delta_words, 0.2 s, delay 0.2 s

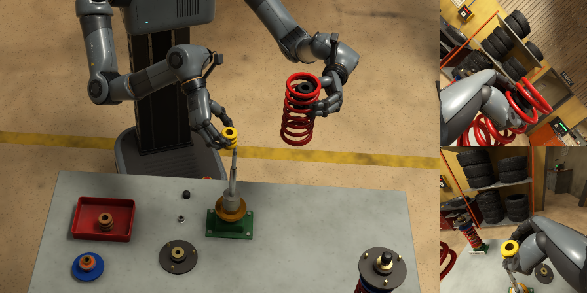R 54 1304 1129, 67 71 -21, -29 0 -96, 34, tips 17 19 124, 25 69 125, 6 69 125, -14 43 56. L 241 1191 1142, -87 0 -50, -50 10 86, 37, tips 20 -11 124, 25 -66 123, 6 -63 125, -14 -43 56. Base. Camera 1725, 2 77 64, 100 -3 0

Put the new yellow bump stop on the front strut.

R right 19 down 2 away 14 ccw 2 close 15t503522495i499487496m500491497r500500500 L left 1 up 3 away 1 tipaway 0 close 15t502462492i501509497m500528483r500500501 B500500500
